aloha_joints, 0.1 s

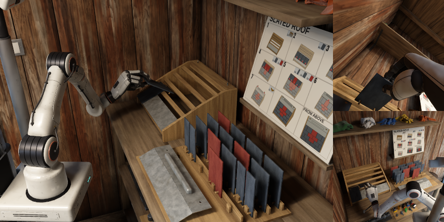R joints -82 42 104 90 -118 12, 375 657 205, 89 40 -19, 18 7 98, 0, tips 21 57 176, 34 78 179, 9 79 179, -15 61 80, -31 59 72. Torso joints 463. Base. Camera 647 -1070 928, -9 88 -46, 100 8 -4
[-1.438, 0.736, 1.815, 1.576, -2.058, 0.213, 0.00, 0.021, 0.057, 0.176, 0.034, 0.078, 0.179, 0.009, 0.079, 0.179, -0.015, 0.061, 0.080, -0.031, 0.059, 0.072, 0.463, 0.000, 0.000, 0.000]

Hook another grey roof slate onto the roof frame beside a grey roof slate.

[-1.434, 0.751, 1.804, 1.580, -2.069, 0.219, 0.00, 0.024, 0.082, 0.167, 0.031, 0.064, 0.173, 0.008, 0.063, 0.171, -0.015, 0.062, 0.079, -0.031, 0.059, 0.072, 0.463, 0.000, 0.000, 0.000]
